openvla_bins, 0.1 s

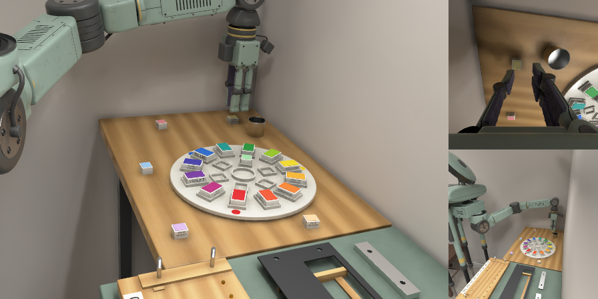R 25 -113 1120, -9 91 41, 48 40 -78, 32. Camera 438, 8 -90 -43

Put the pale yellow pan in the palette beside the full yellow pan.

128 130 131 128 130 128 69
